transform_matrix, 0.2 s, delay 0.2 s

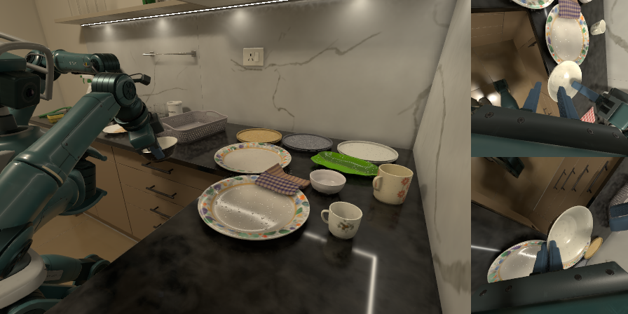R 206 -363 186, 52 16 -84, 53 72 45, 4. L 261 -253 225, 3 -57 -82, -50 -72 48, 32. Camera -189 -839 424, 78 48 -40, 51 -86 -2
right matrix: -0.675 0.527 0.515 0.206 0.679 0.718 0.155 -0.363 -0.288 0.455 -0.843 0.186; gripper: 0.004
left matrix: 0.865 -0.502 0.026 0.261 -0.400 -0.719 -0.569 -0.253 0.304 0.482 -0.822 0.225; gripper: 0.032

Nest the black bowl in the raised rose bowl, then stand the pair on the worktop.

right matrix: -0.675 0.527 0.516 0.205 0.679 0.717 0.156 -0.363 -0.288 0.456 -0.842 0.186; gripper: 0.000
left matrix: 0.862 -0.506 0.034 0.263 -0.396 -0.715 -0.576 -0.273 0.316 0.484 -0.816 0.197
